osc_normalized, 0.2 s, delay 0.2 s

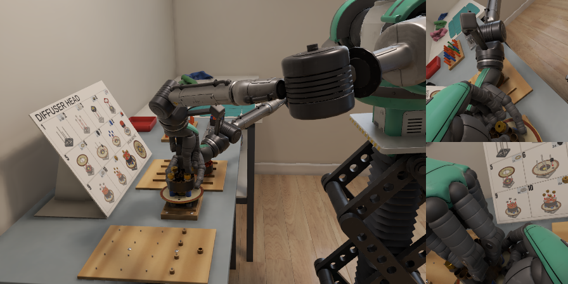R 528 96 878, 1 86 -51, 100 -1 1, 35, tips 18 12 124, 16 80 125, 6 44 72, -10 41 64, -21 39 58. L 507 101 931, 0 1 -100, 9 100 1, 21, tips 15 -29 124, 24 -64 126, 7 -65 125, -10 -40 66, -21 -39 59. Base. Camera 372 929 1296, 9 -94 -34, -100 -8 -2

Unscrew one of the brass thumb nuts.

[0.000, 0.000, 0.000, 0.000, 0.000, 0.000, 0.30, 0.000, 0.000, 0.000, 0.000, 0.000, 0.000, 0.000, 0.000, 0.000, 0.000, 0.000, 0.000, 0.000, 0.000, 0.000, 0.002, -0.003, 0.001, -0.001, -0.003, -0.319, 0.82, 0.001, -0.007, 0.000, 0.000, 0.000, 0.000, 0.000, 0.011, 0.001, 0.000, 0.000, 0.000, 0.000, 0.000, 0.000, 0.000, 0.000, 0.000]
